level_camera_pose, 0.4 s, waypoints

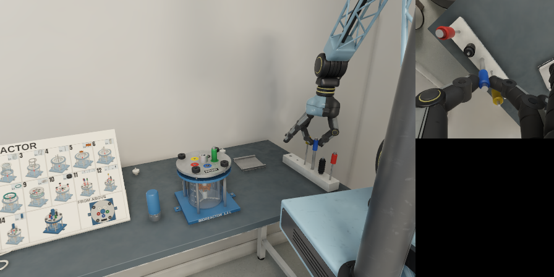R 399 377 898, -5 100 2, -94 -6 33, 11, tips 0 -19 175, 30 106 171, 0 15 177, -30 104 173. Base. Camera 535, -1 37 93, 100 4 0
R600594474495600502406494533011t500500500i500500500m500500500r500500500 B500500500

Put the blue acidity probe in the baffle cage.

R592577471495600502405494530000t500521491i500495502m500467483r500504497
